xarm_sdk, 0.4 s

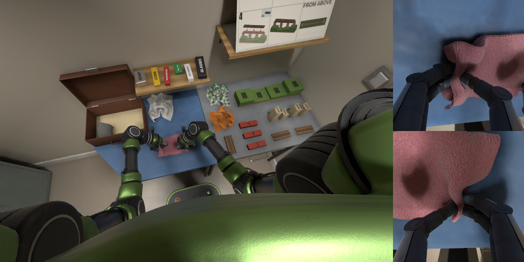R 402 -30 18, 0 1 -100, 4 -100 -1, 5, tips 0 -9 141, 12 14 146, -12 12 145. L 439 120 22, -1 -10 -99, -9 -99 10, 2, tips 0 9 142, 12 -10 145, -12 -10 145. Base. Camera 90 -14 939, 40 -10 -91, -24 -97 0
right.set_servo_cartesian([402.2, -29.7, 18.1, -179.6, 0.1, 2.1])
right.set_gripper_position(34)
right.move_thumb(0.0, -9.2, 141.4)
right.move_index(11.5, 13.5, 145.6)
right.move_middle(-11.5, 12.3, 144.7)
left.set_servo_cartesian([439.1, 119.7, 21.7, 174.0, 0.0, -5.1])
left.set_gripper_position(13)
left.move_thumb(0.0, 8.7, 141.6)
left.move_index(11.5, -10.2, 144.6)
left.move_middle(-11.5, -10.5, 144.5)
base.move(0.0, 0.0, 0.0)

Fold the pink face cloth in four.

right.set_servo_cartesian([401.3, -25.0, 14.7, -179.5, 0.3, 2.2])
right.set_gripper_position(0)
right.move_thumb(0.0, 9.1, 132.2)
right.move_index(11.5, -6.5, 136.6)
right.move_middle(-11.5, -5.2, 137.9)
left.set_servo_cartesian([439.3, 119.8, 21.2, 174.0, 0.0, -5.1])
left.set_gripper_position(0)
left.move_thumb(0.0, -10.2, 131.1)
left.move_index(11.5, 5.0, 137.3)
left.move_middle(-11.5, 6.0, 136.6)
